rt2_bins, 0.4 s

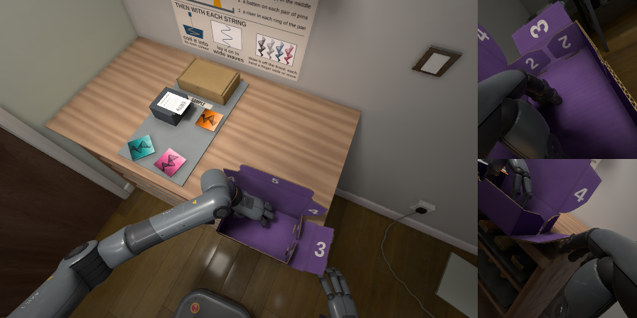R 428 -293 878, 30 25 -92, 87 31 37, 96, tips 17 -19 118, 30 110 121, 6 113 121, -19 112 118. L 556 -30 877, -5 -3 -100, -14 99 -3, 91, tips 16 8 123, 28 -93 126, 6 -106 123, -17 -97 121. Base. Camera 403 -69 1636, 41 19 -89, 36 -93 -3

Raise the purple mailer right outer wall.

0 138 137 142 119 128 171 3 128 137 131 128 123 130 128 125 129 128 126 129 128 128 128 128 128 128 51 128 128 128 128 128 128 128 128 128 128 128 128 128 128 128
